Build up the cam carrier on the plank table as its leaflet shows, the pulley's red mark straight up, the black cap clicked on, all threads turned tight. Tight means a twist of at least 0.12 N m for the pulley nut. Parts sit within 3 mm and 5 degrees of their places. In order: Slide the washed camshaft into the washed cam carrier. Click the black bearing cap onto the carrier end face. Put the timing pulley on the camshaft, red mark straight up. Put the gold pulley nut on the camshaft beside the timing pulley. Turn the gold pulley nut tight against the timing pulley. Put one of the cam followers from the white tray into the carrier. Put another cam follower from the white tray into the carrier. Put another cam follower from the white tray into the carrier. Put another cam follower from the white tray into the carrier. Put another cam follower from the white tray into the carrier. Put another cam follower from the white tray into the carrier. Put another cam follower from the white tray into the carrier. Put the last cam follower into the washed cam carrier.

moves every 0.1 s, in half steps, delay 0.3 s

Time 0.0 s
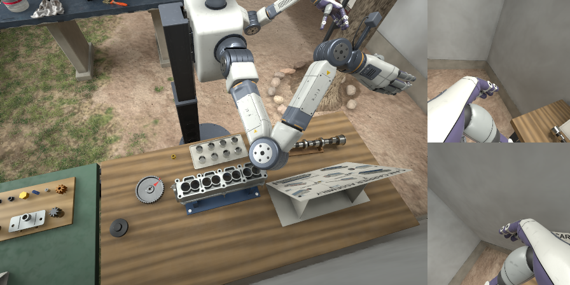C561 R631609378578537551555502416096t515488623i521606624m504606625r487607622l472604602e541644323 L641652497508557418400502491096t515512623i521394624m504394625r487393622l472396602e551680546

hold
B500500498
B501500492
B502500484
B503500476
B504500469
B506500461
B507501454
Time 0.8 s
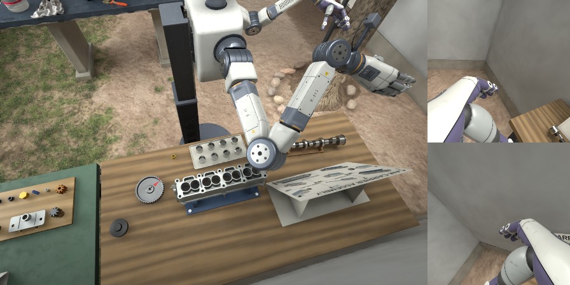C561 R630609375579537550553502415096t515488623i521606624m504606625r487607622l472604602e539644322 L642652494506557418400502493096t515512623i521394624m504394625r487393622l472396602e554680545

B508501447
B509501441
B510501434
B511502429
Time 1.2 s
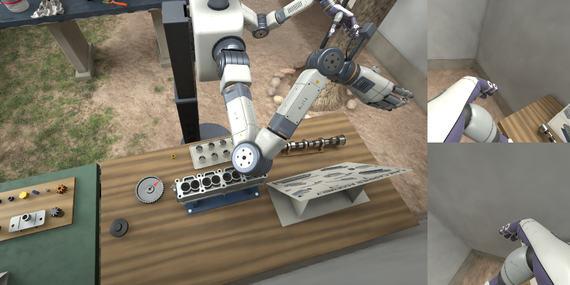C561 R623609361584537541543502410096t515488623i521606624m504606625r487607622l472604602e527644318 L648652477498557418400502504096t515512623i521394624m504394625r487393622l472396602e565680538

B511503425
B512504421
B513505418
B513506416
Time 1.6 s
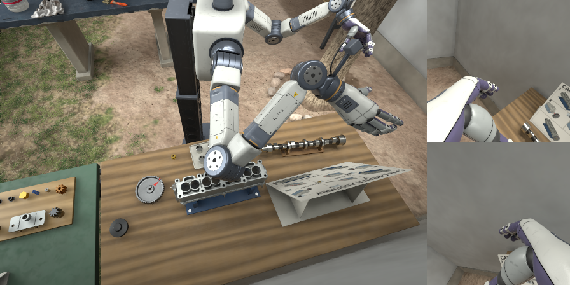C561 R607609339590537525526502403096t515488623i521606624m504606625r487607622l472604602e505644315 L653652449482557420403502523096t515512623i521394624m504394625r487393622l472396602e583680524

B513507414
B512508412
B512509411
B512509413
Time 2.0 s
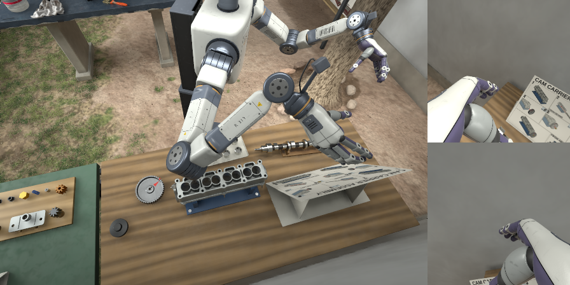C561 R582609318593537503503502400096t515488623i521606624m504606625r487607622l472604602e477644318 L653652414464557426411502545096t515512623i521394624m504394625r487393622l472396602e602680503

B511510415
B510510416
B509510418
B507510423
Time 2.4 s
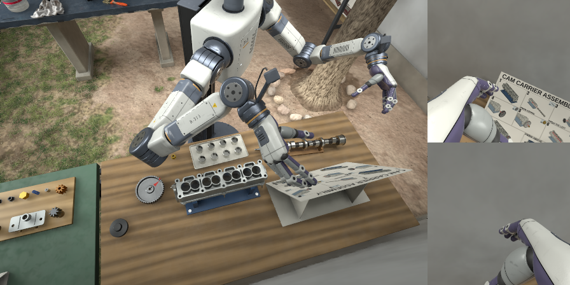C561 R550609303591537480478502403096t515488623i521606624m504606625r487607622l472604602e448644330 L642652378447557437425502566096t515512623i521394624m504394625r487393622l472396602e616680477

B506510427
B506509432
B505508436
B503508442
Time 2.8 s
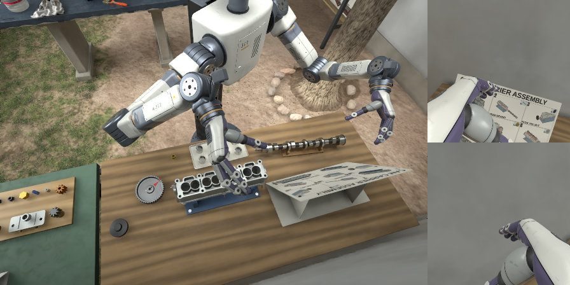C561 R518609298584537459455502410096t515488623i521606624m504606625r487607622l472604602e425644348 L625652350433557452442501582096t515512623i521394624m504394625r487393622l472396602e623680452

B502507450
B502506456
B502504464
B501504471
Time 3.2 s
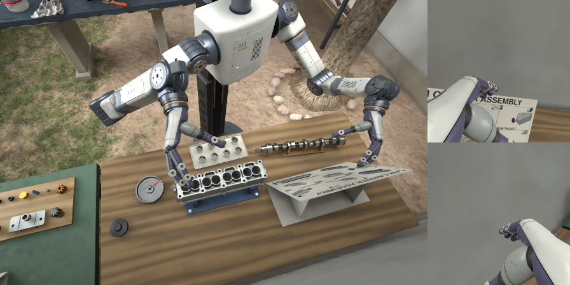C561 R492609301575537444440502420096t515488623i521606624m504606625r487607622l472604602e410644367 L607652331426557465458501591096t515512623i521394624m504394625r487393622l472396602e623680433

B501503479
B501502487
hold
hold
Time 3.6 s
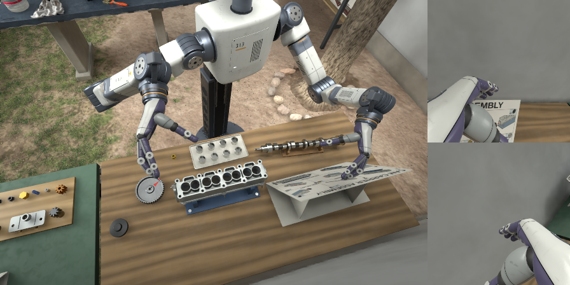C561 R476609305568537436431502427096t515488623i521606624m504606625r487607622l472604602e402644380 L594652323422557473469502595096t515512623i521394624m504394625r487393622l472396602e622680422

hold
hold
hold
hold
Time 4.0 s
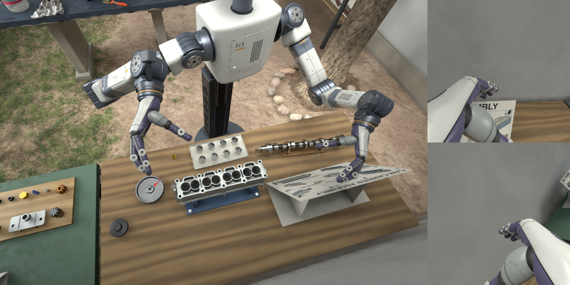C561 R473609306566537435429502429096t515488623i521606624m504606625r487607622l472604602e401644383 L591652321422557475471502596096t515512623i521394624m504394625r487393622l472396602e621680419

hold
R503502501501498502500
R509508499503496505500
R518516498505490509500
R527526498507486515500
R534534498510480520500e504494491
R541544498512474523500e504494491
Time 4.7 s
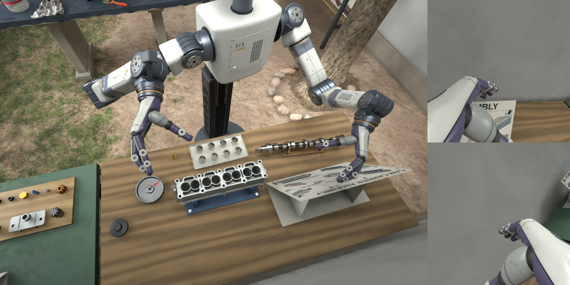C561 R474610306567538436430501428096t515488623i521606624m504606625r487607622l472604602e401643383 L591652321422557475471502596096t515512623i521394624m504394625r487393622l472396602e621680419

R546550502513468525500e507492489
R551560506513464529500e504488491
R551562511515460533500e503480489
R551568514516456534500e504476488
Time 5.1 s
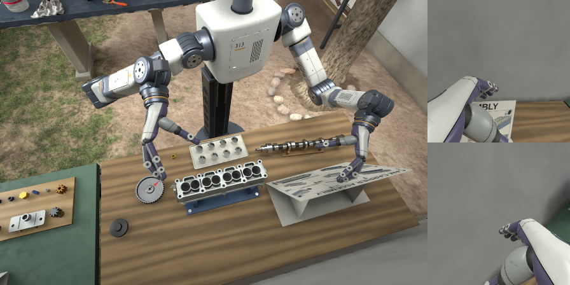C561 R480616306569549447440498420096t515488623i521606624m504606625r487607622l472604602e401642381 L591652321422557475471502596096t515512623i521394624m504394625r487393622l472396602e621680420

R548572517515454533500e502474492
R544576522514450531500e501478494
R536578525516448530500e501474494
R529578529515446528500e501476494
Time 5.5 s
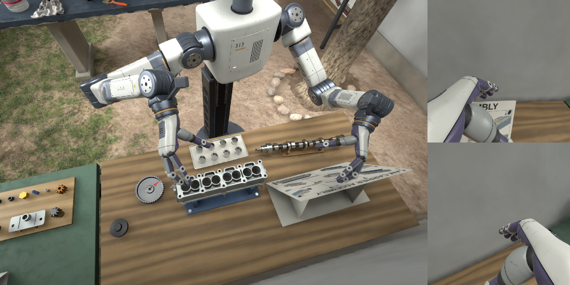C561 R490629309567568471463497407096t515488623i521606624m504606625r487607622l472604602e402638379 L591651321422557475471502596096t515512623i521394624m504394625r487393622l472396602e621680419

R521576530513448525500e500476496
R512572530513450520500e498474501
R502568527512452516500e497472502
R495566526510454513500e497474507 Le500500500
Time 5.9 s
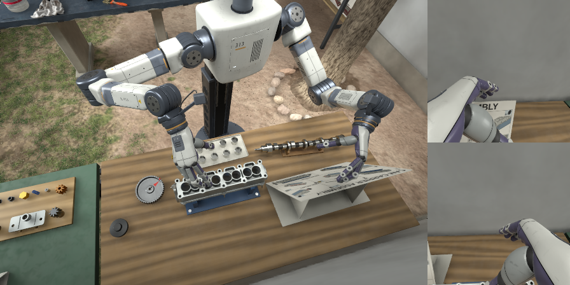C561 R497644315557582500497503400096t515488623i521606624m504606625r487607622l472604602e402633378 L591652321422557475471502596096t515512623i521394624m504394625r487393622l472396602e621680420

R486562523507458507500e492474510
R479556520507462503500
R472554515504468500500
R467552511503472498500e491474520
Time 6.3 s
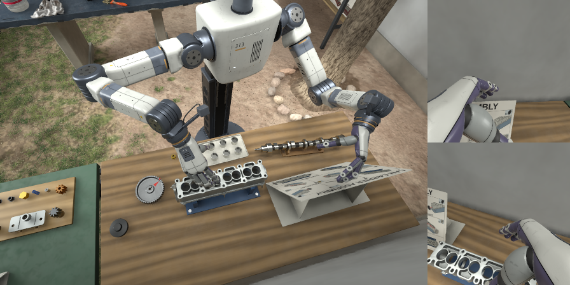C561 R498658321542587524528512405096t515488623i521606624m504606625r487607622l472604602e402628379 L591652321422557475471502596096t515512623i521394624m504394625r487393622l472396602e621680419

R465548508500476496500e491484520
R462542502499480494500e491490520
R458540500496486493500e490488522
R456538497495490491500e492488521
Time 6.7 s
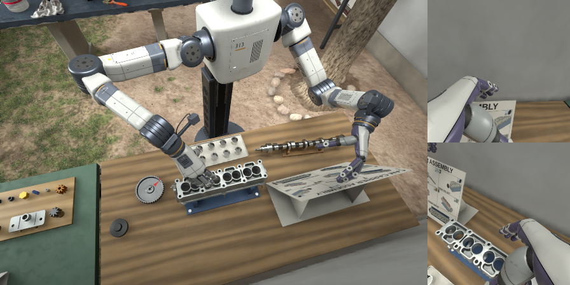C561 R493669325535587535549515414096t515488623i521606624m504606625r487607622l472604602e400622382 L591652321422557475471502596096t515512623i521394624m504394625r487393622l472396602e621680419

R457534496493494493500e492490521
R457534496493496493500e492490521
R460530496492500495500e492494521
R462526495492500495500e490498522
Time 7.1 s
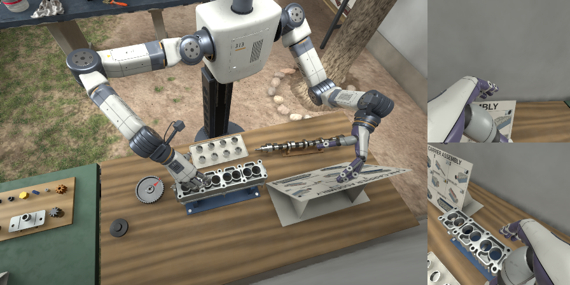C561 R485676325535586537559511420096t515488623i521606624m504606625r487607622l472604602e399620386 L591652321422557475471502596096t515512623i521394624m504394625r487393622l472396602e621680420

R465522496493502497500
R469520495493502497500
R475518497
R483514499496500498500
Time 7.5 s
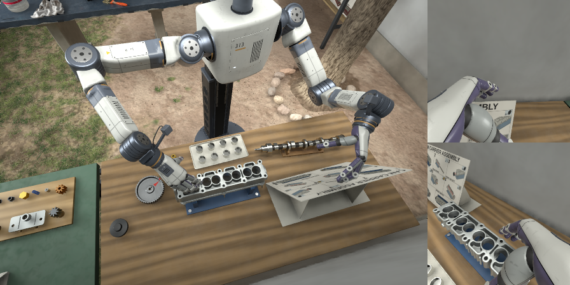C561 R478682324538586533560504420096t515488623i521606624m504606625r487607622l472604602e397619390 L591652321422557475471502596096t515512623i521394624m504394625r487393622l472396602e621680420

R488508500
R494502499
hold
hold
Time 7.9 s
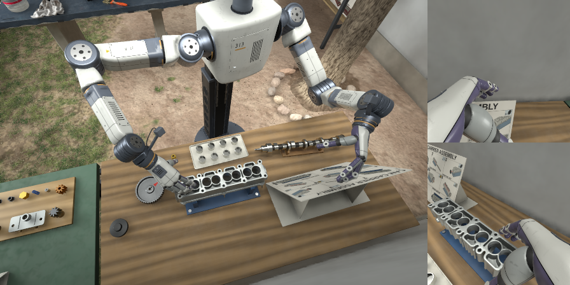C561 R473686323540586530559501419096t515488623i521606624m504606625r487607622l472604602e396619393 L591652321422557475471502596096t515512623i521394624m504394625r487393622l472396602e621680420

L510510513502500492500
L524522528504500483500
L541538548509500473500
L550548559510502466500
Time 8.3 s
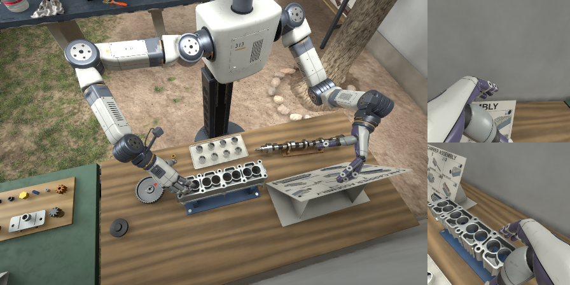C561 R472686323540586530559500419096t515488623i521606624m504606625r487607622l472604602e396618393 L591652321422557475471502596096t515512623i521394624m504394625r487393622l472396602e621680420

L555554567511502460500
L555554567511502460500
L555556567514502461500
L555558567513502459500
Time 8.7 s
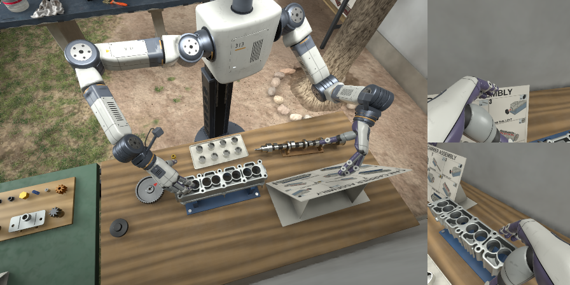C561 R472686323540586530559500420096t515488623i521606624m504606625r487607622l472604602e396618393 L600660331434572478471502596096t515512623i521394624m504394625r487393622l472396602e627680426

L554556565513502459500
L555556567513502459500
L555556567514502461500
L555560567513502459500
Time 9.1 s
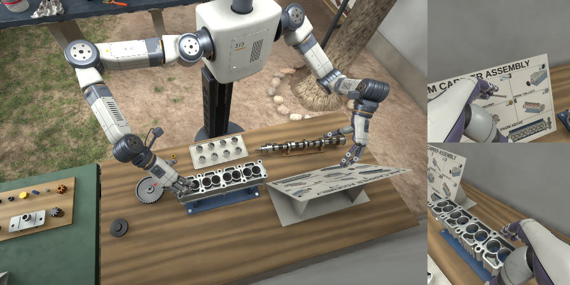C561 R472686323541586530559500419096t515488623i521606624m504606625r487607622l472604602e396618393 L611671344455588485473502596096t515512623i521394624m504394625r487393622l472396602e635681438

L555558567513502459500
L555558567513502459500
L555558567514500461500
L554560565514500461500
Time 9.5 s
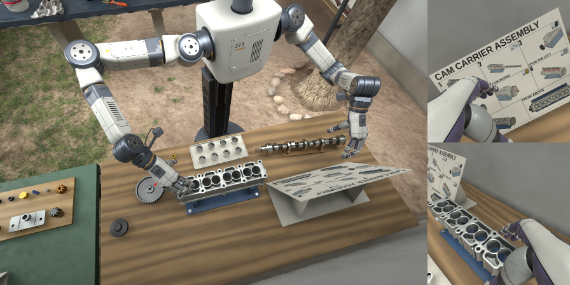C561 R472686323541586530559500419096t515488623i521606624m504606625r487607622l472604602e396618393 L623683357480598493474502597096t515512623i521394624m504394625r487393622l472396602e642680451

L551560565512502462500
L548554560510502463500
L538542547508502471500
L527530533506500480500
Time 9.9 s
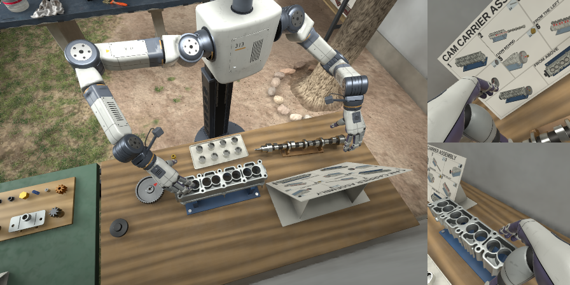C561 R472686323541586530559500419096t515488623i521606624m504606625r487607622l472604602e396618393 L635694370507600501475500597096t515512623i521394624m504394625r487393622l472396602e646678465

L513516518503500489500
L504506507501500494500
hold
hold
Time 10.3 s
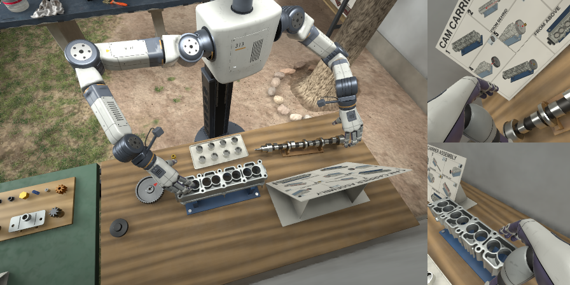C561 R472686323540586530559500419096t515488623i521606624m504606625r487607622l472604602e396618393 L642702379524597506476500597096t515512623i521394624m504394625r487393622l472396602e648676476

hold
R500498500 L502502499
R500494500
R500484500e499484503 L500502500e498490504
R500476500e500474500 Le494482506
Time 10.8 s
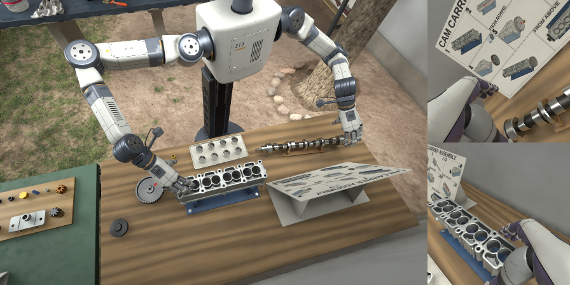C561 R472686323540586530559500420096t515488623i521606624m504606625r487607622l472604602e396618393 L643702379525597506476500597096t515512623i521394624m504394625r487393622l472396602e648676477

R500468500e500464500 Le492474510
R500464500e500462500 Le489472509
R500458500e500458500 Le489470509
R500456500e500456500 Le489468509
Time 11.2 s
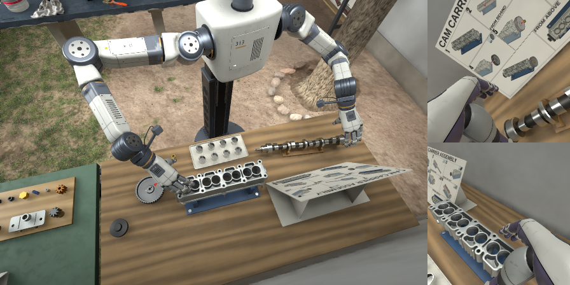C561 R472683323540586530559500419096t515488623i521606624m504606625r487607622l472604602e396616393 L643702379525597506476500597096t515512623i521394624m504394625r487393622l472396602e647674477

R500458500e500456500 Le491468508
R500458500e500458500 Le490470506
R500462500e500462500 Le491474505
R500468500e500468500 L500500500e493478504
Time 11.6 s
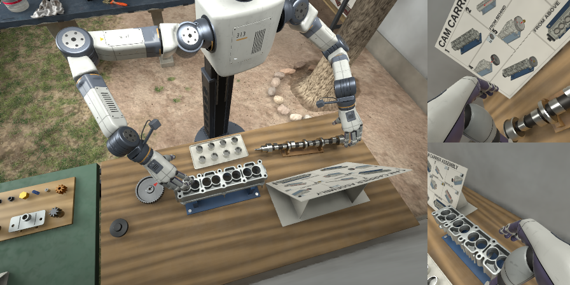C561 R472675323540586530559500419096t515488623i521606624m504606625r487607622l472604602e396608393 L643702379525597506476500597096t515512623i521394624m504394625r487393622l472396602e645668479

R500476500500502500500e500476500 Le495482503
R500484500e500486500 L500498500
Re500492500
hold
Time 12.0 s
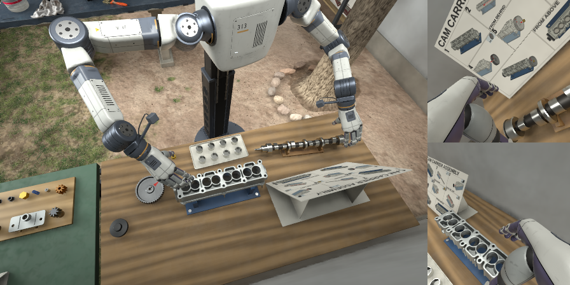C561 R472668323540586530559500419096t515488623i521606624m504606625r487607622l472604602e396601393 L643702379525597506476500597096t515512623i521394624m504394625r487393622l472396602e644663480

hold
hold
R517506508499500503500t500506501i500494501m500493500r500493500l500495503 L501512502500496500500t500494501i500506501m500507500r500507500l500505503
R537514517498502504500t500512501i500488501m500488500r500488500l500491505 L503528505500494500500t500489501i500512501m500512500r500512500l500509505
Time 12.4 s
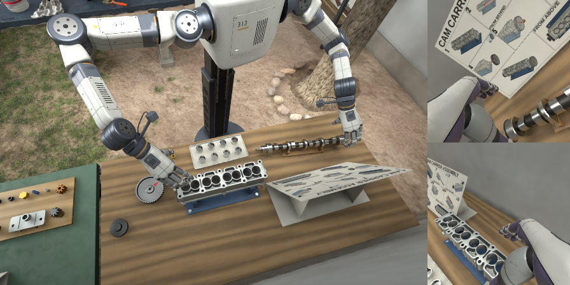C561 R472666323541586529559500419096t515488623i521606624m504606625r487607622l472604602e396599393 L643702379525597506476500597096t515512623i521394624m504394625r487393622l472396602e643661481

R564528531497506507500t500508501i500488501m500488500r500488500l500491504 L505544509501490502500t500488501i500514501m500512500r500512500l500509504
R580534538496508509500t500505500i500495500m500495500r500495500l501496502 L507550512500488500500t500496501i500501500m500501500r500506500l501505502
R589536542495508510500r500497500l501498501 L506542510500490500500t500483501i500507501m500504500r500505500l501504502
R588534540495508510500t500512501i500496500m500498500l500499501 L504532507500492500500t500494500i500503500m500502500l500502501
R586536541495508510500t500502500i500501500m500499500 L503516501t501481499i500511500m500507500
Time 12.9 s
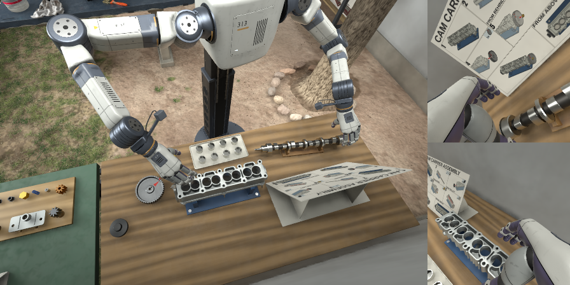C561 R478669326539588528557501418082t515498624i521594626m504595625r488596622l472596607e397598392 L643707380525597507473500596081t515502624i521406626m504405625r488404622l472404607e642663481

R585536539496508509500t500513501i500494501m500496500 L500508500t500505499i500499499m500503500
R588538540495508510500t500497500i500501500m500499500
R593540541494510509500t500497499
R599540543492510510500i500502499
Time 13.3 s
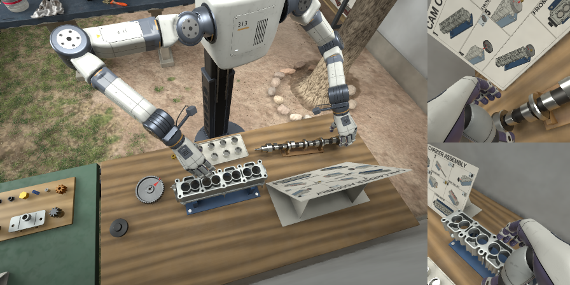C561 R495676334534591524553502415072t515505625i521591626m504593625r488593622l472593608e399603384 L644713381524597509467500594064t515490625i521412626m504408625r488409622l472407608e640666482

R600542544493510511500e570638443 Lt500502500
R598540545493510511500
R598542545495510510500
R598540545495510510500
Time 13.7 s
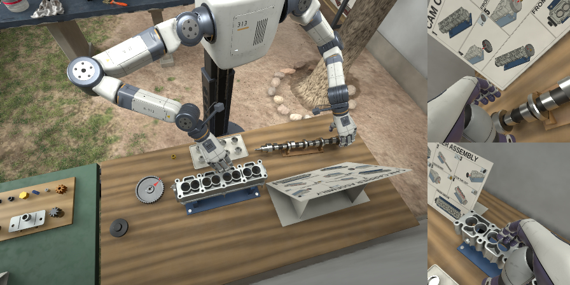C561 R512684342529594519548502412073t515503624i521592626m504592625r488593622l472593608e406622373 L644713381524597509467500594071t515496625i521410625m504410625r488409622l472408608e640666482

R599542547494510513500
R599542547494510513500e637604482
R599542547494510513500e639588490
R600552549496508512500e638576502
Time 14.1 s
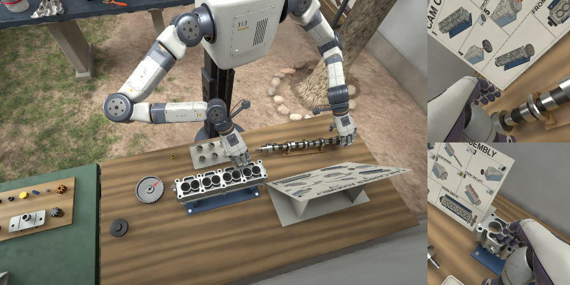C561 R531692350524596513542502409074t515502624i521591625m504592625r488593622l472593608e425649365 L644713381524597509467500594072t515497625i521410625m504410625r488409622l472408608e640666482

R609564560502504511500m502502501e638570514 L502504499
R631578565508498509500m509502501r506496503e638562523
R515504491503498501500t500501500i500499500m515497503r506490503l501500500 L520512495 B500500500
Rm516496503r507488503l501500500 L517510494
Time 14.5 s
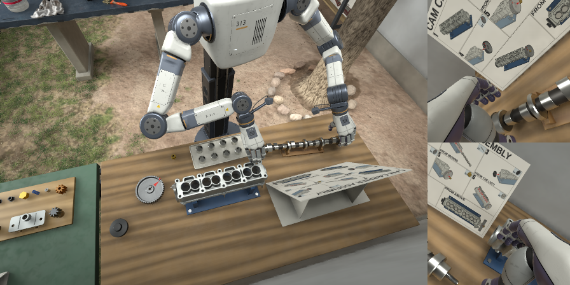C561 R545696356516599501531496405073t515502624i521591625m496591624r482597619l472593608e451666362 L643712382525596508467500594072t515497625i521410625m504410625r488409622l472408608e639666482

Ri500499500m515495502r507486503l500499500
Rm513500501r506488502l499500500
R520506506m513502501r506489501
R522506505m513503500r505488501
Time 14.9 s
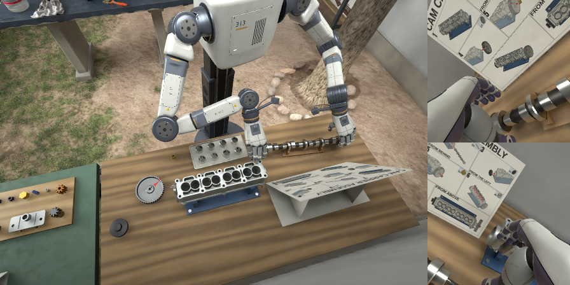C561 R547696356512599494522492403071t515503624i521591625m496588625r484595621l473592608e456669363 L643713381524597509467500594072t515497625i521410625m504410625r488409622l472408608e639666482

R523506507
R521506508m512505499r503489500
R520504509m511506499r502489500
R520504509m512507499
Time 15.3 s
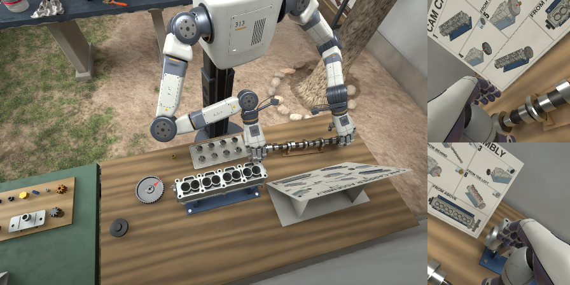C561 R545696355512599496522493403069t515503624i521590625m501585626r489592622l472592608e456668362 L643713381525597509467500594072t515497625i521410625m504410625r488409622l472408608e639666482

R520504509m513508499
R508506502m506505499r499498500
R497496502t500499500i499501500m498503500r497509500l500501499 L504502500
R488480512i498501500m494501500r497510500 L504502502
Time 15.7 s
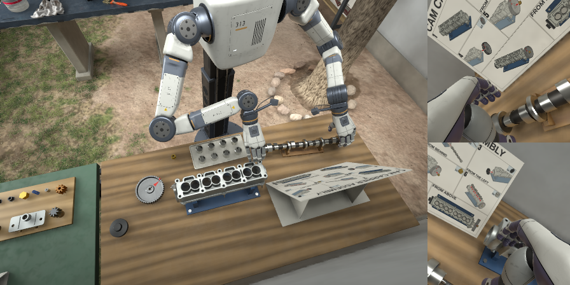C561 R546696356514599497524494403071t515503624i521590625m508588625r491586622l472592608e455668362 L643713381525597509467500594072t515497625i521410625m504410625r488409622l472408608e639666482

R507476526501498502500m494500500l501501500 L505502504
R541486540502498508500m497499500l501499501
R571504548505498511500m497499500e604522502
R586518548506498513500l500501500
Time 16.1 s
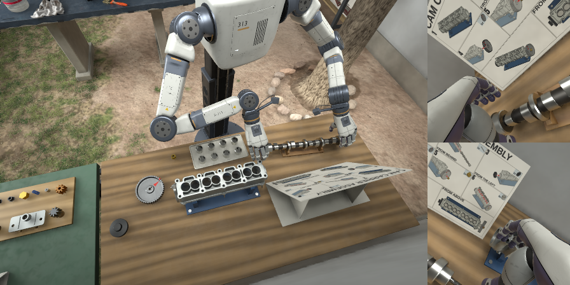C561 R547695357514599499527495404074t515503624i522591625m509593625r489589622l472593608e454667362 L644714381524597509467500594072t515497625i521410625m504410625r488409622l472408608e640665482

R582530541504498510500
R573540535501498506500 L497500499
R564548529l500501500
R559554523
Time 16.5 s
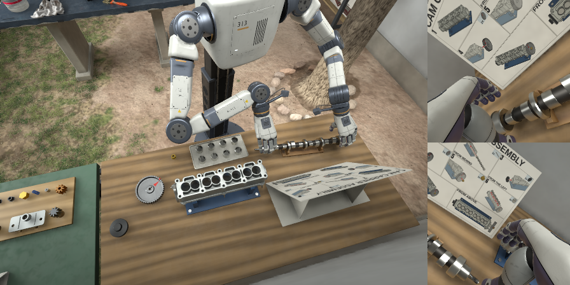C561 R558695365508600502528499404074t515502624i521592625m504592625r488592622l473592608e471671363 L645714382524597509467500594072t515497625i521410625m504410625r488409622l472408608e640665482

R555556520500500500500e541512522
R554556519e540508520
R547548516
R536536513
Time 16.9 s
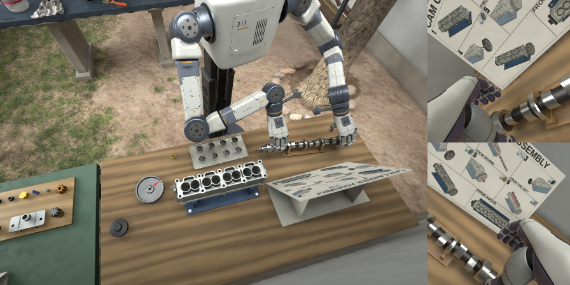C561 R571703371505600502529501404074t515502624i521592625m504592625r488592622l473593608e484675368 L645714382524597509467500594072t515497625i521410625m504410625r488409622l472408608e640665482

R521522508
R509510504
R503504501
hold
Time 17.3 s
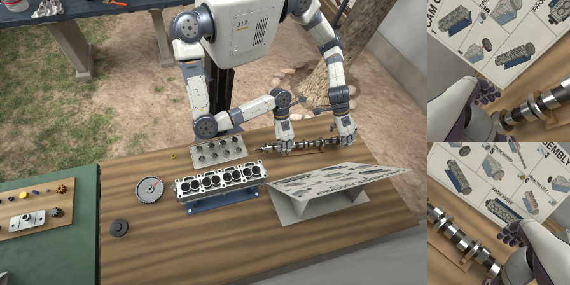C561 R580713374505600502529501404074t515502624i521592625m504592625r488592622l473593608e491677371 L645714382524597509467500594072t515497625i521410625m504410625r488409622l472408608e640665482

R500500500
R500502500 L500504500
R497516499 L498516501
R497532499 L497532502
R497546499 L498544504500498500500
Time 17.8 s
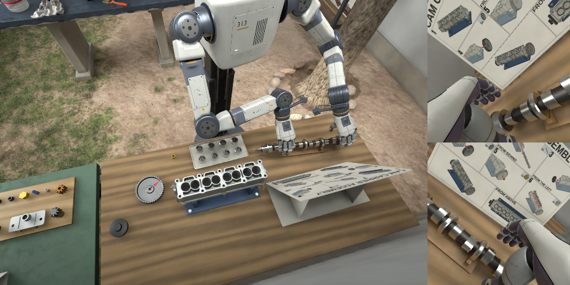C561 R581714375505600502529501404074t515502624i521592625m504592625r488592622l473593608e492677372 L645714382524597509467500594072t515497625i521410625m504410625r488409622l472408608e640665482

R498550501 L499550503
R498550501500498500500 L498550501
R498544501e493504504 L498544501
R500536500 L500534500
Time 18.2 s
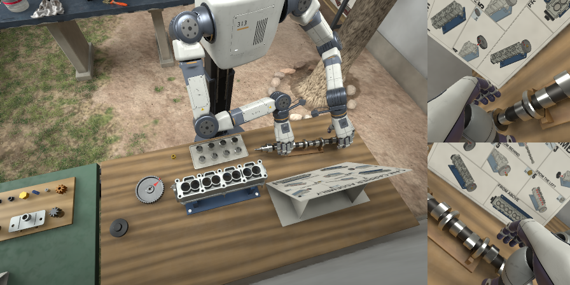C561 R581719375505600502529501404074t515502624i521592625m504592625r488592622l473593608e491678374 L645719382524597509467500594072t515497625i521410625m504410625r488409622l472408608e638667483

R500524500 L500526500
R500516500
hold
L500500500
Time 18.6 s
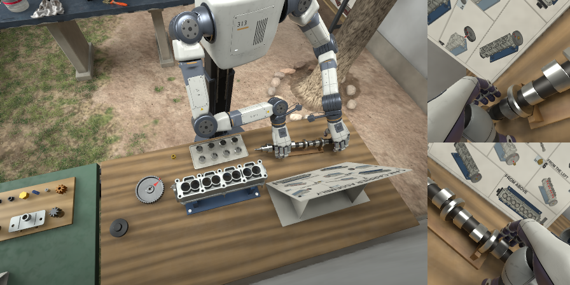C561 R581728375505600502530501405074t515502624i521592625m504592625r488592622l473593608e490679375 L644727382524597509466500594072t515497625i521410625m504410625r488409622l472408608e635670483

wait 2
Rt500507500i500494500m500495500r500496500l500491502 Lt500496500i500506500m500505500r500505500l500508501
hold
Rt500506500i500495500m500495500r500496500l500493501 Lt500496500i500506500m500505500r500505500l500507501
Rt500505500i500495500m500495500r500496500l500496500 Lt500496500i500505500m500505500r500505500l500506500
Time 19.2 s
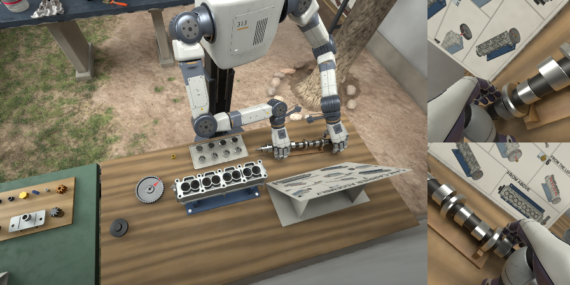C561 R581730375505600502530501405074t515502624i521592625m504592625r488592622l473593608e490680376 L644729382524597509466500594072t515497625i521410625m504410625r488409622l472408608e635670483

Rt500505500i500495500m500495500r500495500l500496500 Lt500496500i500505500m500505500r500505500l500501500
Rt500505500i500495500m500495500l500496500 Lt500496500i500505500m500505500r500505500
Rt500504500i500495500m500495500r500495500l500496500 Lt500496500i500505500m500505500r500505500
Rt500504500i500495500m500495500r499495500l500496500 Lt500496500i500505500m500505500r500505500
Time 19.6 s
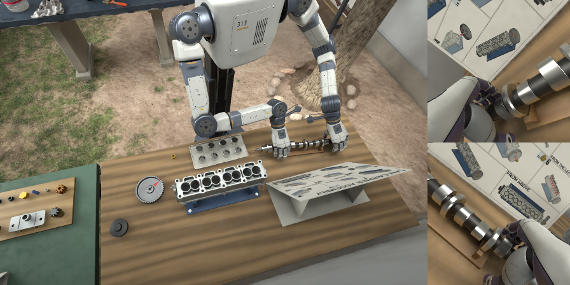C561 R581730375505600502530501405060t515510624i521585625m504586625r488587622l473583609e490680376 L644729382524597509467500594061t515492625i521417625m504416625r488415622l473416609e635670483

Rt500504500i500495500m500495500r499495500l500496500 Lt500496500i500505500m500505500r500505500
Rt500504500i500495500m500496500r500495500l500496500 Lt500496500i500505500m500505500r500505500
Rt500504500i500495500m500496500r500495500l500496500 Lt500496500i500505500m500505500r500505500
Rt500503500i500495500m500496500r500495500l500496500 Lt500495500i500505500m500505500r500499500
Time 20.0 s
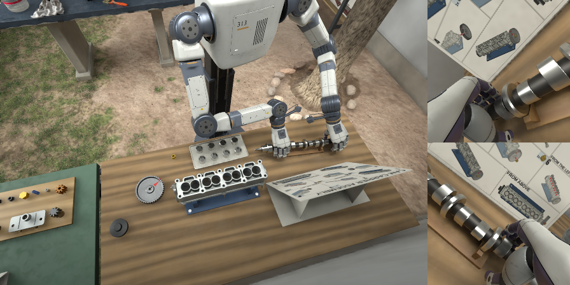C561 R581730375505600502530501405048t515515624i521578625m504579625r488581622l473578609e490680376 L644729382524597509467500594049t515487625i521423625m504423625r488422622l473415609e635670483

Rt500504500i500495500m500496500r500494500l500496500 Lt500495500i500505500m500505500r500499500
Ri500495500m500496500r500494500l500496500 Lt500495500i500505500m500505500
Rt500504500i500495500m500496500r500494500l500495500 Lt500495500i500505500m500505500
Rt500504500i500495500m500496500r500494500l500495500 Lt500495500i500505500m500505500
